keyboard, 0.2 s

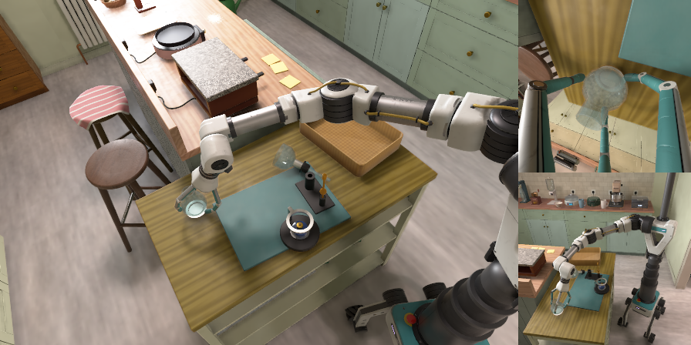R -302 909 600, -45 89 6, 9 11 -99, 85, tips 0 -50 200, 42 25 200, -42 24 200. Base. Camera 955, -7 78 62, 100 9 0

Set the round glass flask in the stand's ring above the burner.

> x17 thumb 0 11 -1 index -10 -5 -1 middle 7 -5 -1
